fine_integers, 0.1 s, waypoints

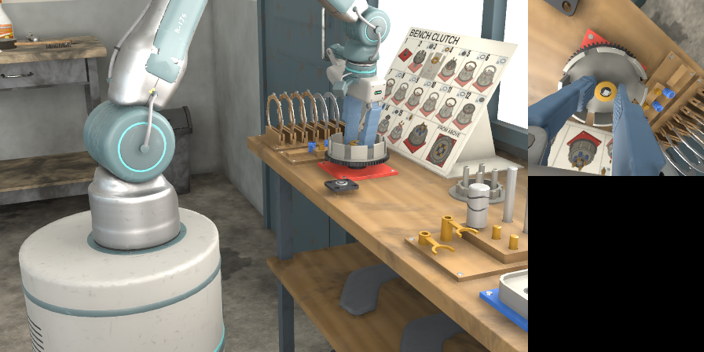R 545 61 59, 0 16 -99, -6 99 16, 32. Base. Camera -291 -1059 437, 46 83 -31, 87 -49 -3
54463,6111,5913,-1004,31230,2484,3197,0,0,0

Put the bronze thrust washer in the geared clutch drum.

54463,6111,4913,-1012,31223,2451,36,8,-67,-1
